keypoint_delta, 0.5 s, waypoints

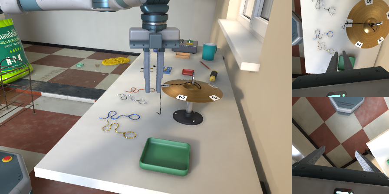R -427 195 349, 0 100 0, 83 0 55, 128. L 36 268 678, 5 100 -1, 100 -5 7, 20. Camera 1153, 2 40 92, 100 -6 0

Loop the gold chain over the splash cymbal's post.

R500500500500500500500500500 L465584455492502504483498497
